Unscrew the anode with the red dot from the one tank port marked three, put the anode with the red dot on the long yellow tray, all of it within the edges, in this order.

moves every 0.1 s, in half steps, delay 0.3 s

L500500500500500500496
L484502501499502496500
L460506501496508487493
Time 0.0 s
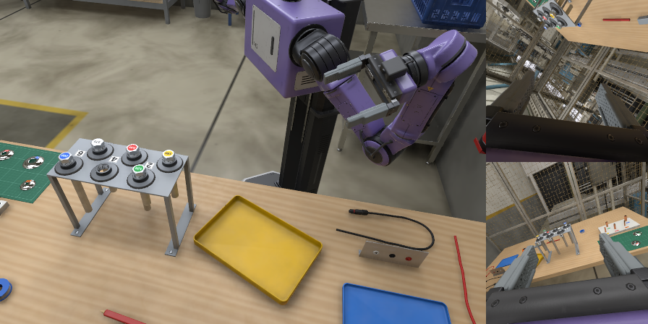C543 R412582556481507402404518520094e490619638 L547584383408534481532538414094e602644423

L428514504492514477500
L402520506490520468492
L386524510489522464500
L381526512487526463493
L378530515487526463500
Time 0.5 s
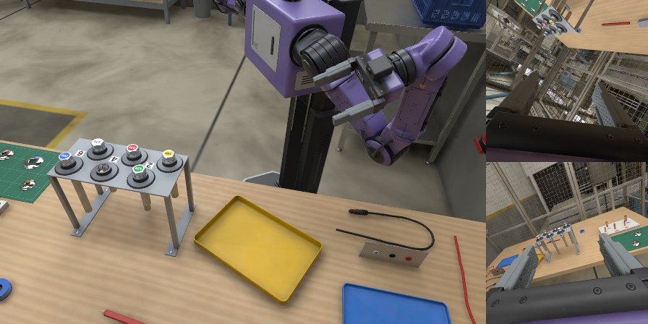C543 R412582556481507402404518520094e490619638 L539586383410542485531534411074e602642420

L376532516487528463493
L378534518486528464500
L376536519487528466492
L377538521487528466500
L376540522487528466493
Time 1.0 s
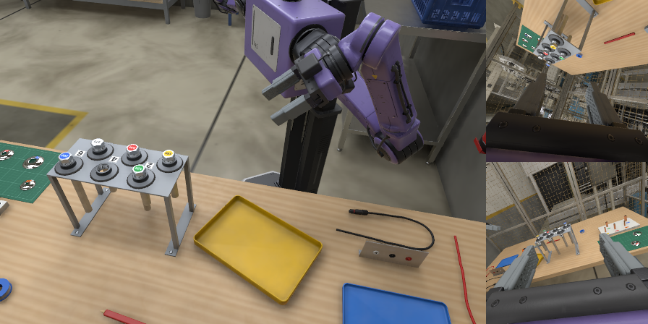C543 R412582556481507402404518520094e490619638 L513592386424564497520518404061e600627407

L377542523487530466500
L377542523487530466500
L380544524486530467500
L380546524486530467500
L383546524486530467500
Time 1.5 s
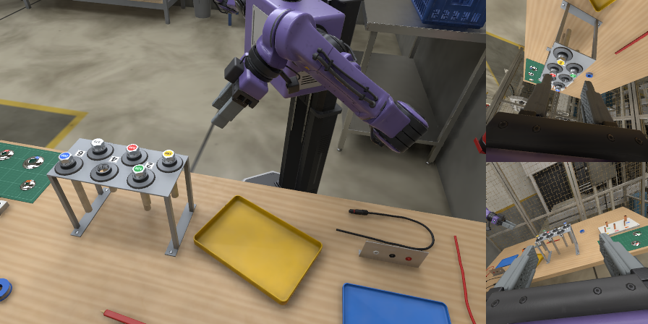C543 R412582556481507402404518520094e490619638 L487600391444582504501506400046e588606392

L384546522486528467497e358412500
L387548522486528467500
L392548521487530466500
L397548519487530466500
L403546516489530467500
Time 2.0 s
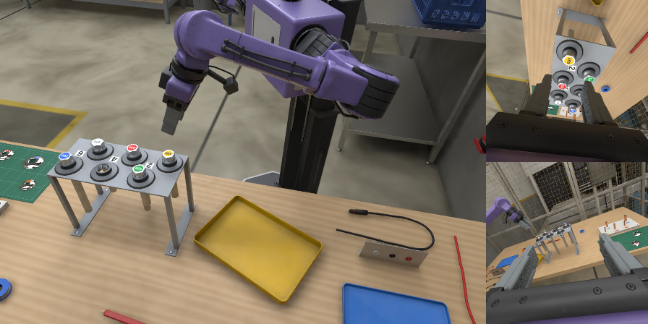C543 R412582556481507402404518520094e490619638 L461610395469595505479499402046e563581387

L417540514491526470500
L436530510494520476500
L460520507495514483500
hold
hold
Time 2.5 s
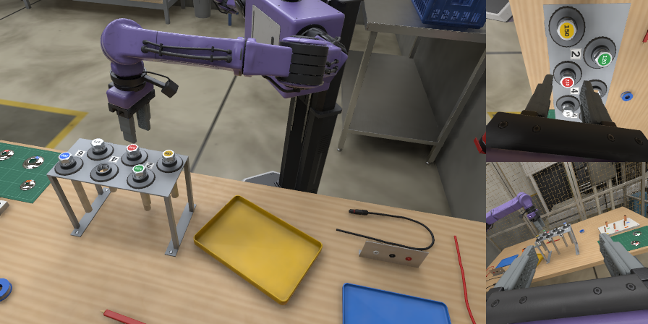C543 R412582556481507402404518520094e490619638 L441620399495600502459500409043e530571396

hold
hold
L499500499500508503500
L497502500500546503500
L499502499499590501500
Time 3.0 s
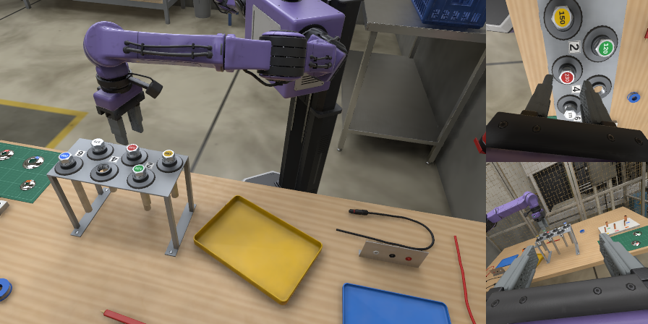C543 R412582556481507402404518520094e490619638 L438622400501600500455500411043e521571401

L500504500499624501500
L500504500500636500500
L500504500500640500500
L500504500499640501500
L500504500499640501500
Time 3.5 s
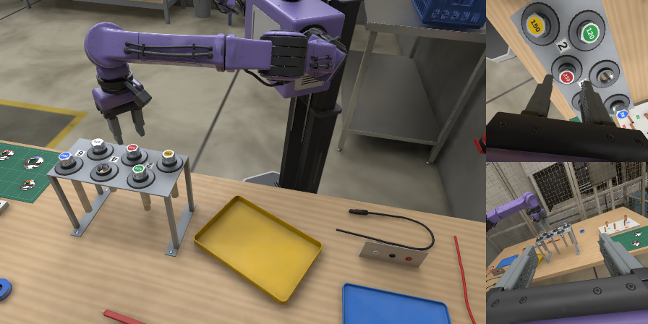C543 R412582556481507402404518520094e490619638 L437623400499600500416499446043e521571401

L500506500499640501500
L500504500499640499500
L500506500497636500500
L500504500500622500500
L500506500500602500500
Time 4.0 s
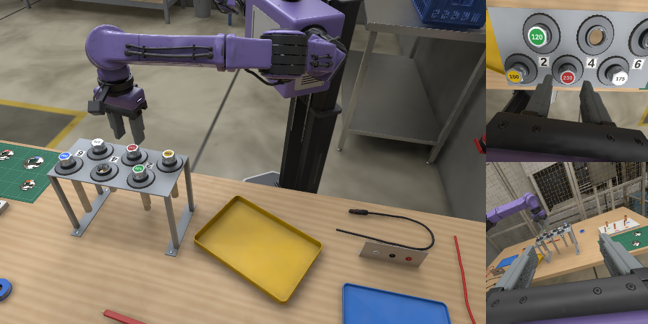C543 R412582556481507402404518520094e490619638 L437624400499600500411499546043e522570401

L499514499500566500500
L497528500
L497538500
L497542500
L499536501
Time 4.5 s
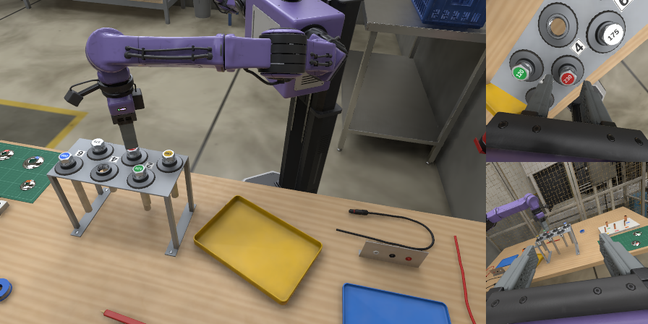C543 R412582556481507402404518520094e490619638 L437626400500600500468500595043e521570401

L500528500
L500516500
L500510500
hold
hold
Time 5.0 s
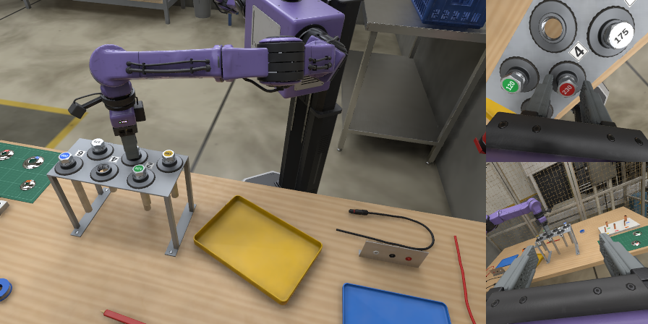C543 R412582556481507402404518520094e490619638 L437633400500600500469500595043e521573400

hold
L500500500500500500460
L500500500500500500460
L500500500500500500462
hold
hold
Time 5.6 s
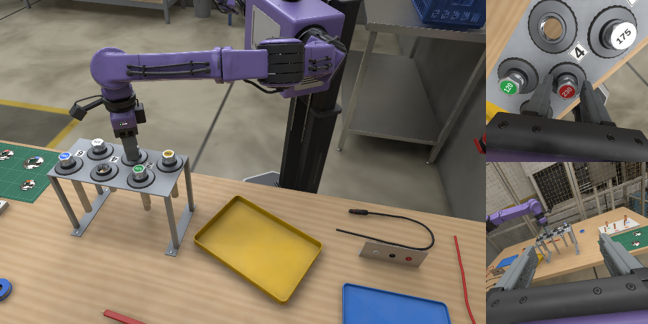C543 R412582556481507402404518520094e490619638 L436634400499600500469500595038e521574400

hold
L500500500500454500500
L500500500500410500500
L500500500500372500500
L500500500501364501500
L500500500501362501500
L500500500501362501500
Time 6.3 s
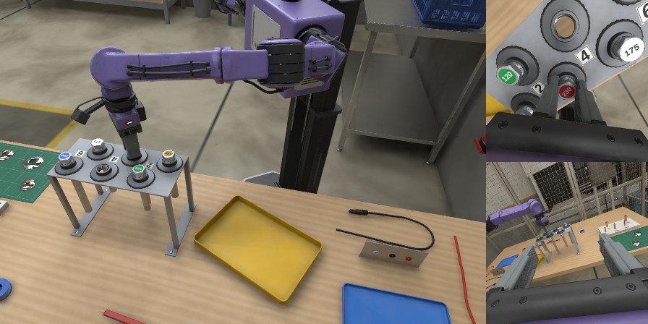C543 R412582556481507402404518520094e490619638 L436634400499600500442500581026e521574400

L499500501501362501500
L499500501501362501500
L499500501501362501500
L499500501501362501500
L497500500501362501500
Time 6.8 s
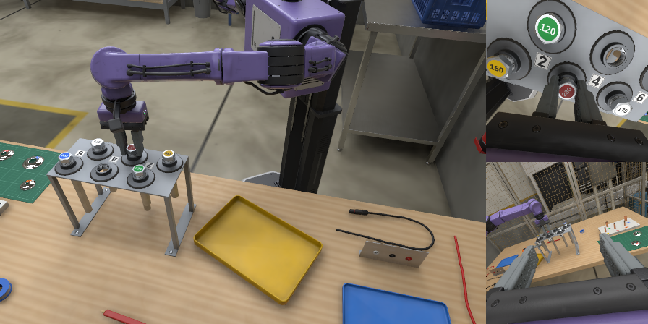C543 R412582556481507402404518520094e490619638 L437634399500600499400500492026e521575400

L496500501501362501500
L496500501501362501500
L494500500501366501500
L496500498500386503500
L496500498500412503500
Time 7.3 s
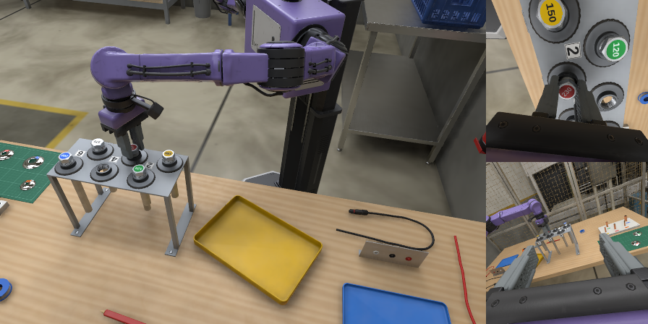C543 R412582556481507402404518520094e490619638 L437634400500600499456500410026e520575400

L496500498500448503500
L496500498500474503500
hold
hold
hold
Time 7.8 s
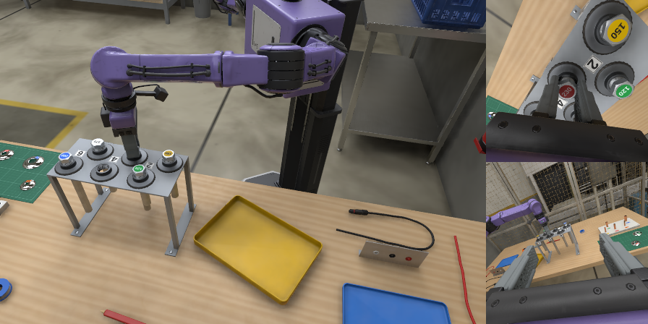C543 R412582557481507402404518520094e490619638 L437634400501600500524500403026e521576399

L494500497500502503517
hold
hold
L500500500
L501500501500508500500
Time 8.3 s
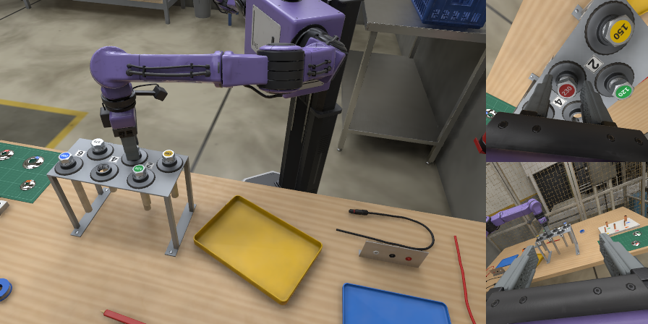C543 R412582556481507402404518520094e490619638 L437634400500600500526500403043e520576399

L501500501500546500500
L500500500500590500500
L500500500500624500500
L501500499499636501500
L500500500499640501500
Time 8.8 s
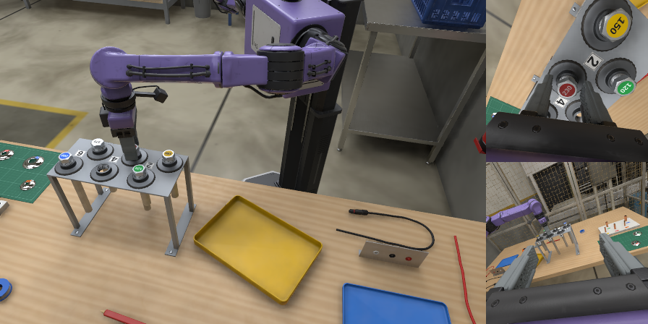C543 R412582556481507402404518520094e490619638 L436634400500600500512500401043e520576399

L500500500499640501500
L500500500499640499500
L500500500499640499500
L500500500499640499500
L500500500500640500500
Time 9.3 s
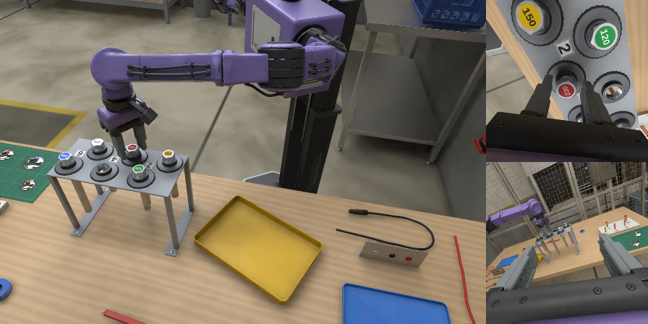C543 R412582556481507402404518520094e490619638 L436634400499600500422499437043e521575399

L500498500499640501500
L500498500499640501500
L500500500499640501500
L500500500500640500500
L500500500500640500500
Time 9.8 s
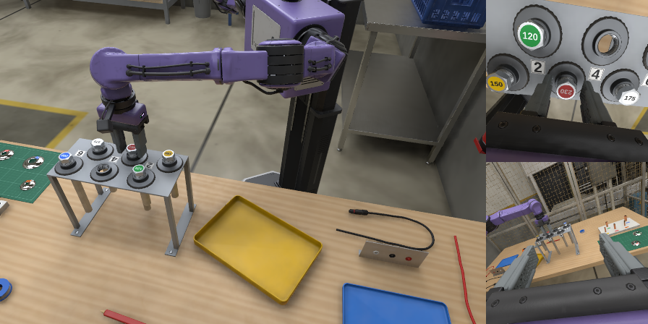C543 R412582556481507402404518520094e490619638 L436634400500600500407500536043e520574400

L500500500500640500500
L500500500499640501500
L501500499499638501500
L501500499499638501500
L501500499499640499500
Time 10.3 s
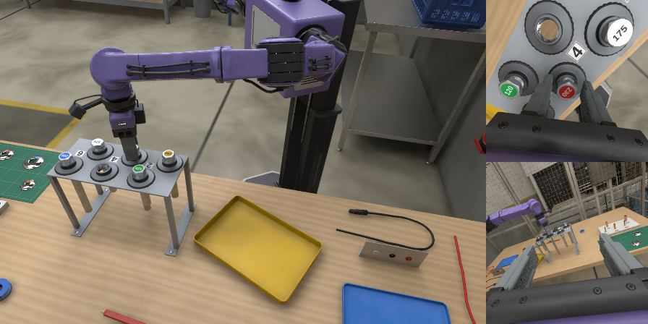C543 R412582556481507402404518520094e490619638 L436634400499600500485500599043e521574400

L500500500499640499500
L499498501499640499500
L500498500500640500500
L500498500500636500500
L501500499500618500500
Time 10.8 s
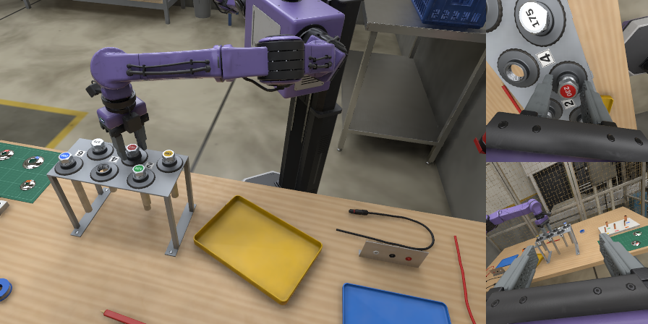C543 R412582556481507402404518520094e490619638 L436634400500600500578500563043e521573401

L500500500500592500500
L500500500500554500500
L500500500500526500500
hold
L500500500500500500460
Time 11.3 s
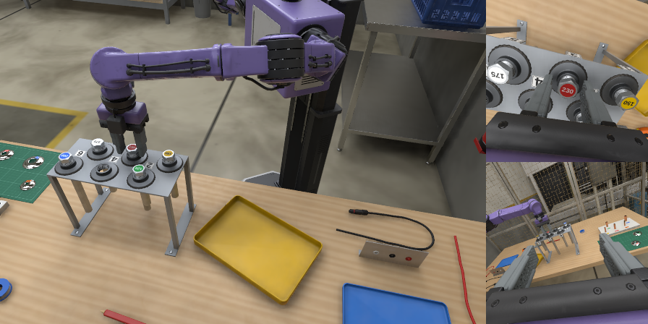C543 R412582556481507402404518520094e490619638 L436634400500600500598500480043e520572401

L500500500500498500460
L500500500500500500465
hold
L499500501500492500500
L499500501500454500500
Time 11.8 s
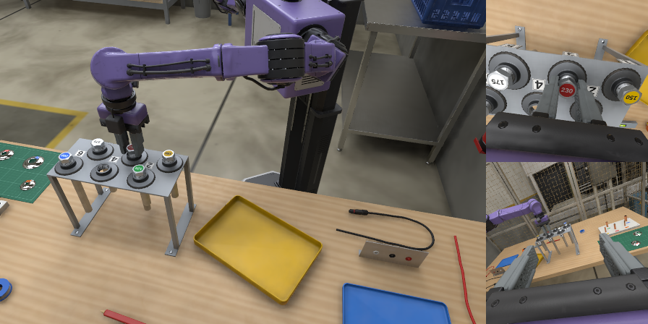C543 R412582556481507402404518520094e490619638 L437634400500600500597500474026e520572401

L499500501500408500500
L499500501500376500500
L497500500500362500500
L497500500501360501500
L497500500501358501500
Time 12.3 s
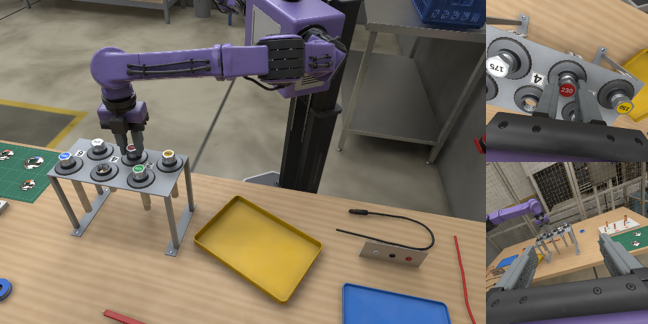C543 R412582556481507402404518520094e490619638 L437634400500600500600500505026e520572401

L497500500501358501500
L497500500501358501500
L497500500501358501500
L496500498501358501500
L496500498501358501500
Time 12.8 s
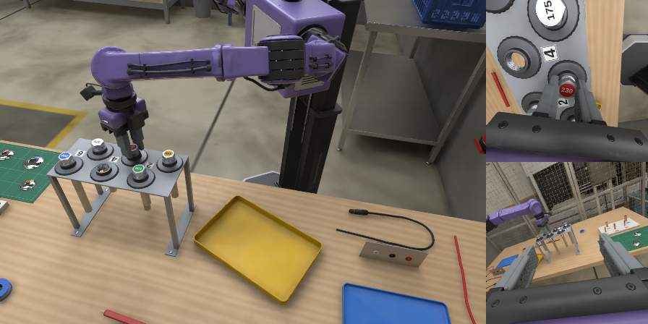C543 R412582557481507402404518520094e490619638 L437634400500600500546500589026e521573401

L496500498501358501500
L496500498501358501500
L496500498501360501500
L496500498501360501500
L497500497501358501500
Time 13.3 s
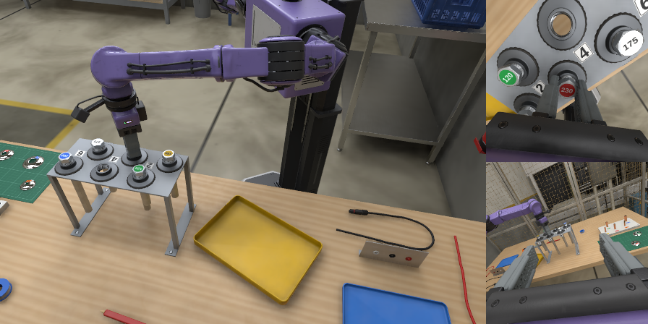C543 R412582557481507402404518520094e490619638 L437634400500600500446501584026e520573400

L497500497501358501500
L497500497500358503500
L497500497500358503500
L497500497500358503500
L497500497500358503500
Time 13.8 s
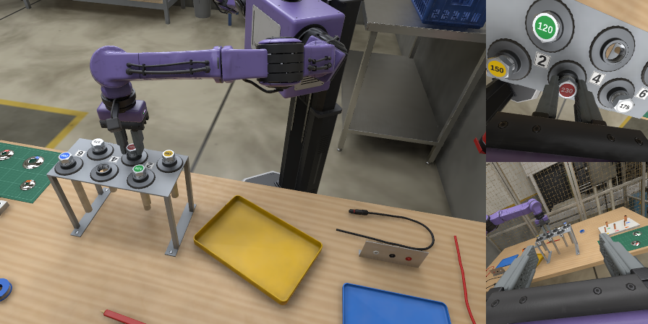C543 R412582557481507402404518520094e490619638 L437634400500600500400500496026e520574400

L497500497500358503500
L500500497500360503500e503512492
L500500497500364503500
L500500497501382501500
L499500499500408500500
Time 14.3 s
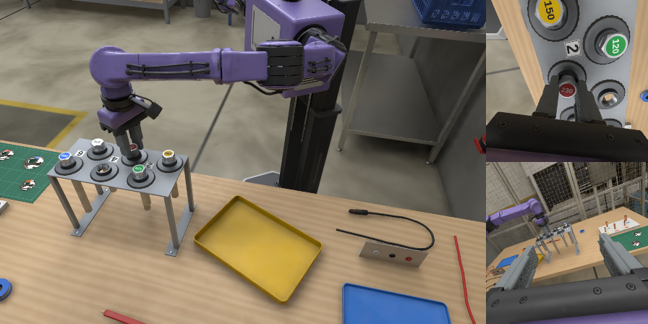C543 R412582556481507402404518520094e490619638 L437634400500600500454500411026e520575400

L499500499500444500500
hold
hold
hold
hold
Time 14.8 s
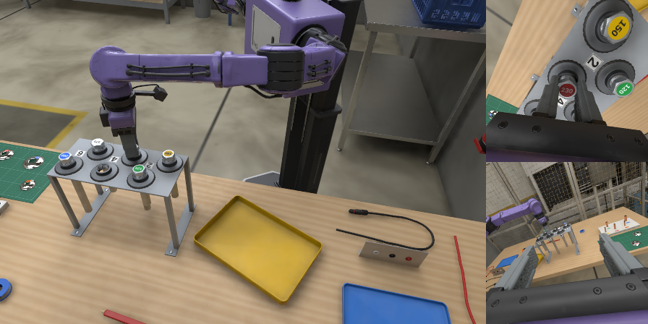C543 R412582556481507402404518520094e490619638 L436634400500600500524500403026e520577399

L500500500500500500517
hold
hold
hold
L500500500500526500500
L500500500500570500500
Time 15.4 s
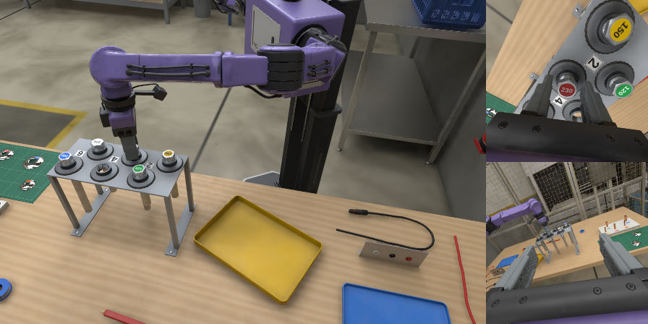C543 R412582556481507402404518520094e490619638 L436634400500600500526500403043e521577399

L500500500499610501500
L500500500499632501500
L501500499499638501500
L501500499500640500500
L500500500500640500500
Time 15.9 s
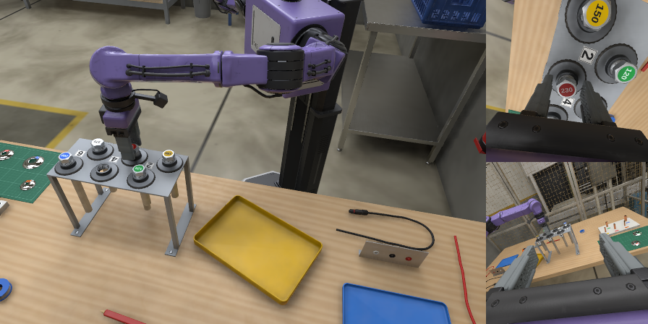C543 R412582556481507402404518520094e490619638 L436634400499600500484500401043e520576399

L500500500499640499500
L500498500497640500500
L500498500499640501500
L500500500500640500500
L500500500500640500500
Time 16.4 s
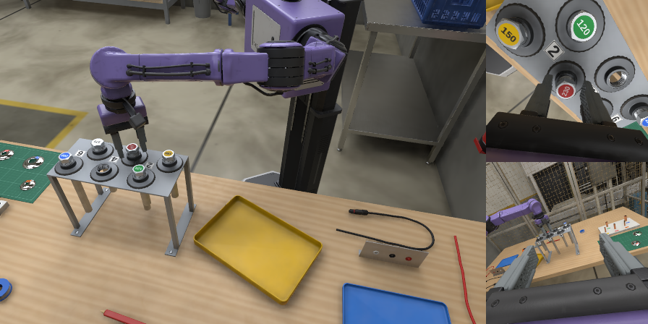C543 R412582556481507402404518520094e490619638 L436634400500600500406500465043e521575399

L500500500499640501500
L500500500499640501500
L500500500499640501500
L500500500499640499500
L500500500499638499500
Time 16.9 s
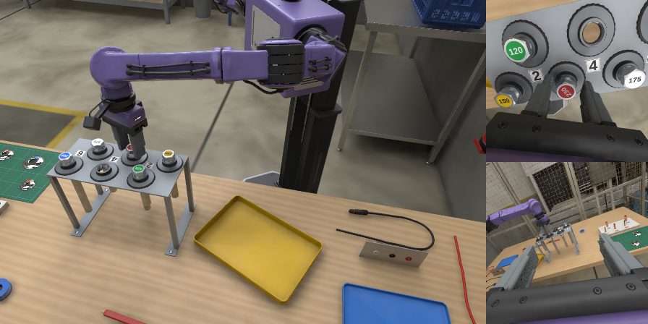C543 R412582556481507402404518520094e490619638 L436634400499600500423499563043e521574400

L500500500500638500500
L500500500500640500500
L501500499499640501500
L501498499499640501500
L500498500500640500500
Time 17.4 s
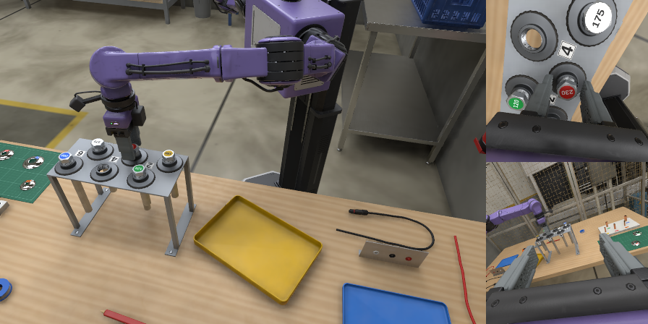C543 R412582556481507402404518520094e490619638 L436634400500600500516500599043e520573401

L500498500500640500500
L500500500500640500500
L500500500499628501500
L500500500499606501500
L500500500499574499500
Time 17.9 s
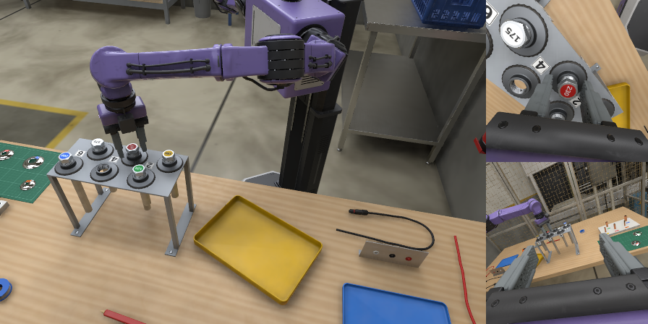C543 R412582556481507402404518520094e490619638 L436634400499600500593501536043e521573401

L500500500499540499500
hold
hold
L501500499500500500460
L501500499500500500460
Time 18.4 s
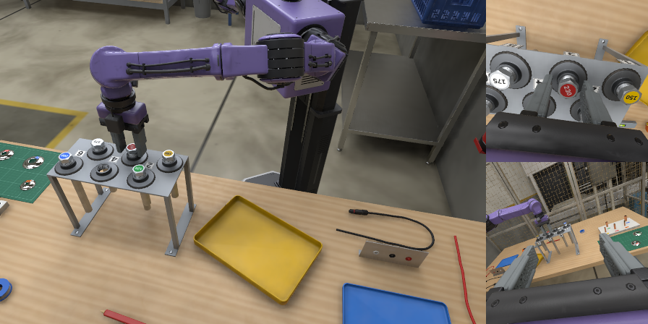C543 R412582556481507402404518520094e490619638 L436634400500600500597500474043e520572401

L500500500500500500471
hold
L499500501501474501500
L499500501501430501500
L499500501501390501500
L497500500501368501500
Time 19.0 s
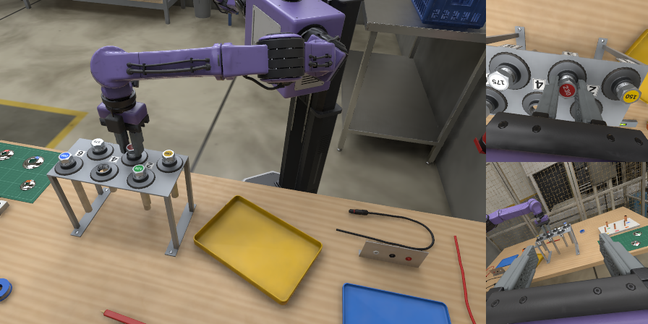C543 R412582556481507402404518520094e490619638 L437634400500600500596500473026e520572401

L497500500501362501500
L497500500501360501500
L497500500501360501500
L497500500501360501500
L497500500501360501500
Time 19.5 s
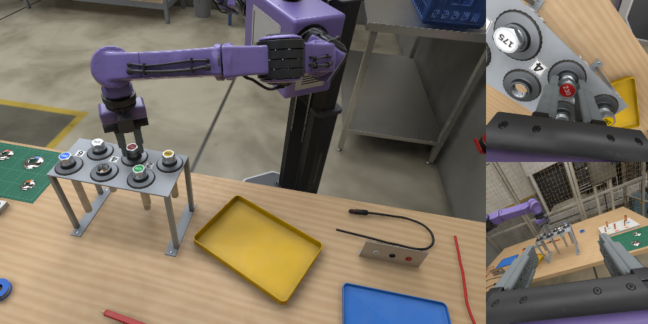C543 R412582556481507402404518520094e490619638 L437634400500600499589500545026e520572401

L496500498501358501500
L496500498501358501500
L496500498501360501500
L496500498500360503500
L496500498500360503500
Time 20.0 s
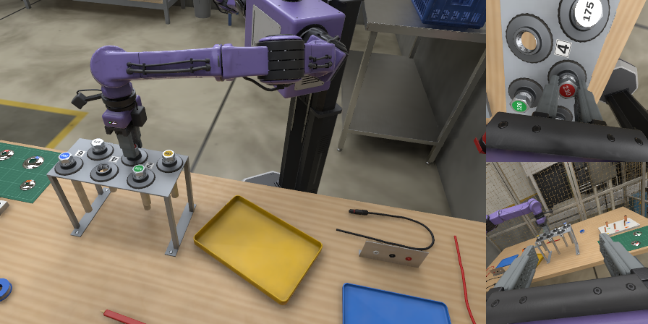C543 R412582557481507402404518520094e490619638 L437634400500600500506500600026e520573401

L496500498500360503500
L496500498500360503500
L497500497500360503500
L497500497500360503500
L497500497501360501500
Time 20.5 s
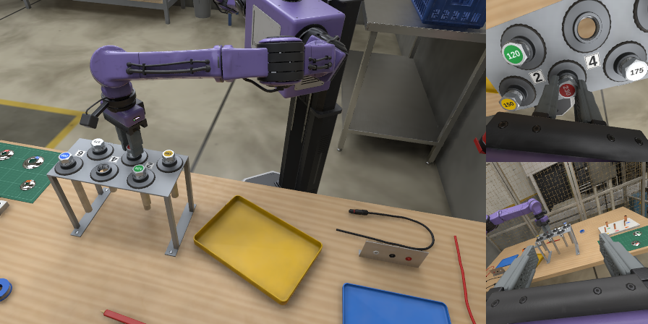C543 R412582557481507402404518520094e490619638 L437634400500600500417500555026e520574400

L497500497501360501500
L497500497501358501500
L497500497501358501500
L497500497501360501500
L499500499501360501500
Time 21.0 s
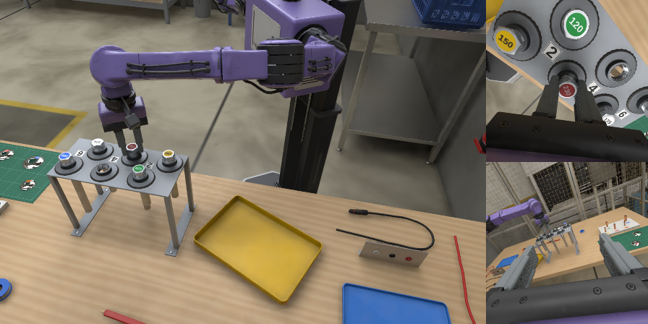C543 R412582557481507402404518520094e490619638 L437634400500600500410500456026e520574400

L499500499501372501500
L499500499501392501500
L499500499500426500500
L499500499500460500500
hold
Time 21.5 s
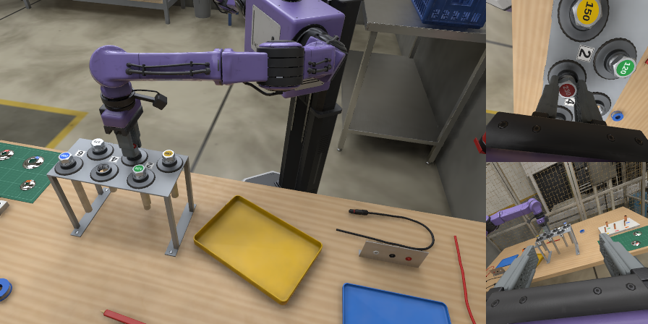C543 R412582556481507402404518520094e490619638 L437633400500600500492500400026e520575400

hold
hold
L499500499499500501517
hold
L500500500
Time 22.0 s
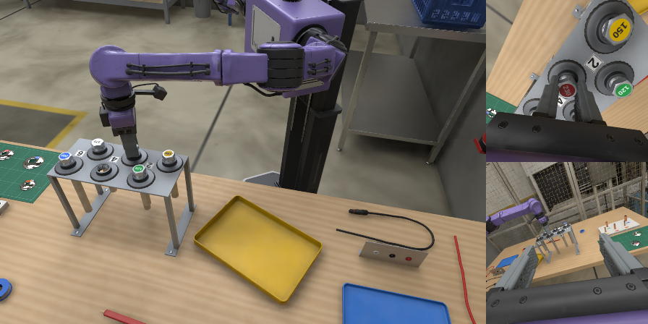C543 R412582556481507402404518520094e490619638 L437633400500600500525500403026e520576400

hold
L503498500500508500500
L501500499500546500500
L500500500500590500500
L500500500500624500500
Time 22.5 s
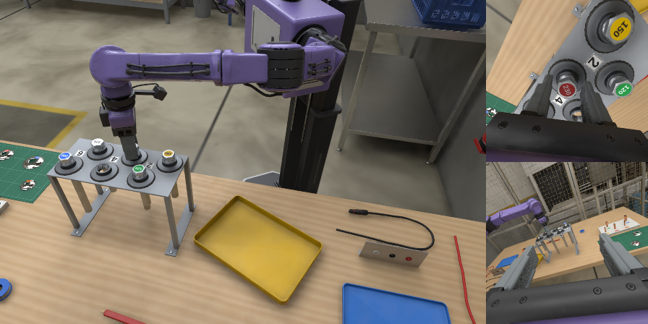C543 R412582556481507402404518520094e490619638 L436633400499600499525500403043e521576399

L500500500500636500500
L500500500500640500500
L500500500499640499500
L500500500499640499500
L500500500499640501500
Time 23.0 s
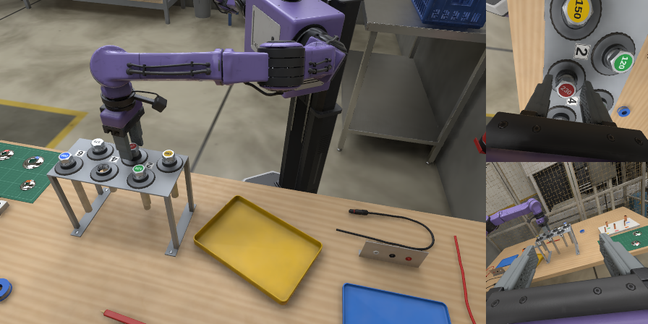C543 R412582556481507402404518520094e490619638 L436633400499600500464500407043e521575399

L500498500499640501500
L500498500499640501500
L500500500499640499500
L500500500499640499500
L500500500500640500500
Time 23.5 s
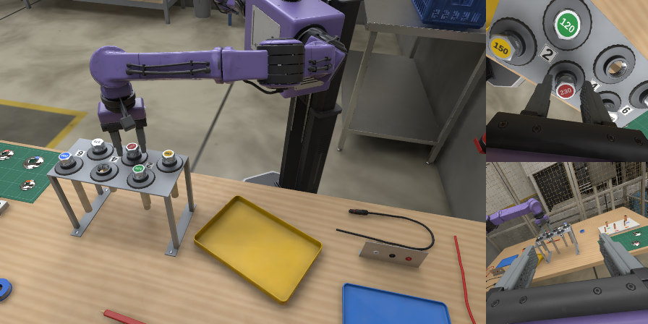C543 R412582556481507402404518520094e490619638 L436633400499600500401499485043e521574400

L500500500500640500500
L500500500500640500500
L500500500499640501500
L500500500499640501500
L500500500500640500500
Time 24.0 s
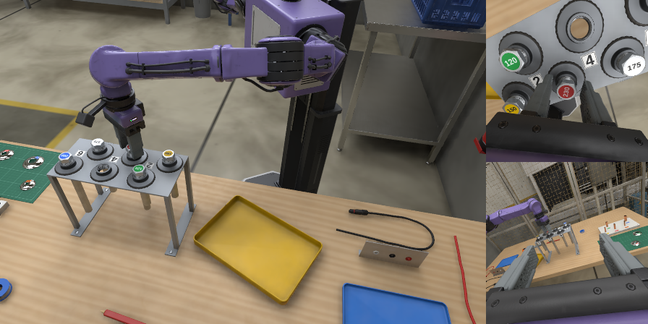C543 R412582556481507402404518520094e490619638 L436633400500600500437500578043e520573400

L501500499500638500500
L500498500500638500500
L500500500500640500500
L500500500499640501500
L500500500499640501500
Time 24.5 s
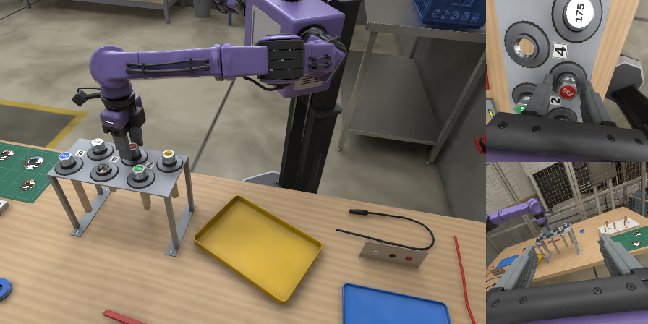C543 R412582556481507402404518520094e490619638 L436633400500600500536500593043e520573401

L500500500499636501500
L501500499499620499500
L501500499499596499500
L500500500499560499500
hold
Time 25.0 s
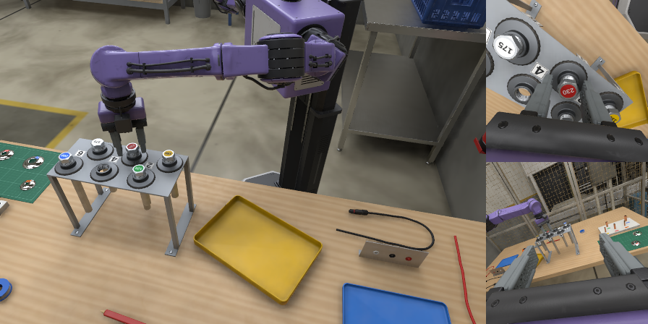C543 R412582556481507402404518520094e490619638 L436633400499600500599501516043e521572401

hold
L500500500500502500460
L500500500500500500460
L499500501501500501473
hold
